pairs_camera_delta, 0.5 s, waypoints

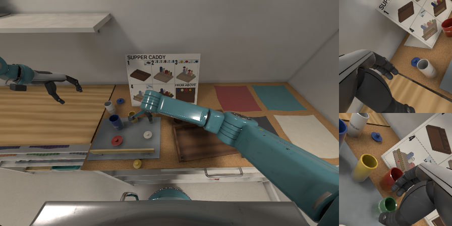R -110 11 600, 0 62 78, -34 -74 58, 47, tips 15 16 125, 21 78 125, 4 78 126. L -450 -82 514, 1 62 79, -42 71 -56, 70, tips 15 -4 125, 21 -90 126, 4 -89 125. Base. Head 0 52. Camera 1356, 0 -62 -79

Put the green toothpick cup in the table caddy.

R: position x=+0 y=+13 z=+17 rotation rx=+0.0 ry=-0.2 rz=+0.2 grip=+1 thumb thumb_x=+0 thumb_y=+0 thumb_z=+0 index index_x=+0 index_y=+0 index_z=+0 middle middle_x=+0 middle_y=+0 middle_z=+0 | L: position x=+0 y=+0 z=+0 grip=+1 thumb thumb_x=+0 thumb_y=+0 thumb_z=+0 index index_x=+0 index_y=+0 index_z=+0 | base forward=+0 left=+0 turn_left=+0.0 | head pan=-0.1 tilt=+0.0
